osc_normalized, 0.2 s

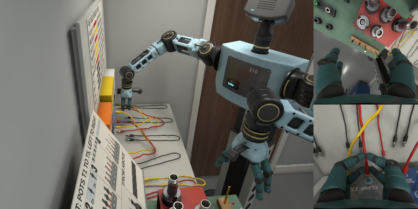R 343 -574 926, 2 -1 -100, 56 83 0, 0, tips 19 -9 130, 19 8 130, -19 14 130, -19 -9 130. L 471 269 1175, 0 0 -100, 0 -100 0, 112, tips 19 66 131, 19 -66 131, -19 -66 131, -19 66 131. Base. Camera 952 484 1646, -54 -68 -49, -80 60 5

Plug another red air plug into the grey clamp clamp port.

[0.019, -0.007, -0.005, 0.000, 0.000, 0.000, 1.00, 0.000, 0.000, 0.000, 0.000, 0.000, 0.000, 0.000, 0.000, 0.000, 0.000, 0.000, 0.000, 0.000, 0.000, 0.000, 0.000, 0.000, 0.000, -1.00, 0.000, 0.000, 0.000, 0.000, 0.000, 0.000, 0.000, 0.000, 0.000, 0.000, 0.000, 0.000, 0.000, 0.000, 0.000]
